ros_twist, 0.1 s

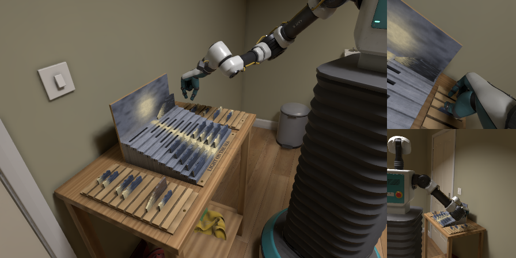R 382 -527 958, 11 -8 -99, 44 -89 12, 5, tips 15 32 125, 16 61 126, 6 44 74, -10 40 66, -21 39 60. Base. Camera 849 271 1354, -44 -73 -52, -84 54 -6

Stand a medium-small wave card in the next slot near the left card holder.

twist: {linear: {x: 0.000, y: 0.000, z: 0.000}, angular: {x: 0.00, y: 0.00, z: 0.00}}
gripper: {position: 0.004}
thumb: {thumb_x: 0.000, thumb_y: 0.000, thumb_z: 0.000}
index: {index_x: 0.000, index_y: 0.000, index_z: 0.000}
middle: {middle_x: 0.000, middle_y: 0.000, middle_z: 0.000}
ring: {ring_x: 0.000, ring_y: 0.000, ring_z: 0.000}
little: {little_x: 0.000, little_y: 0.000, little_z: 0.000}
cmd_vel: {linear: {x: -0.015, y: -0.046}, angular: {z: 0.00}}
